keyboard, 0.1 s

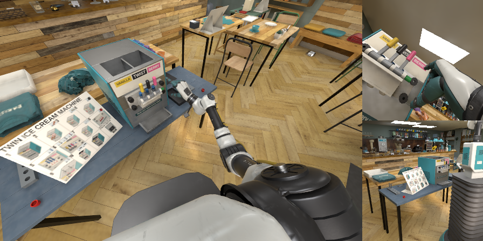R -63 458 587, -75 26 61, -25 -96 11, 69, tips 15 -10 124, 15 104 124, 7 43 74, -10 41 66, -21 39 59. Base. Head -20 52. Camera 1450, 1 80 60, 100 -1 0

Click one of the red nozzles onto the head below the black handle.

> d5 w1 i2 q1 l3 x20 index 0 -1 -1
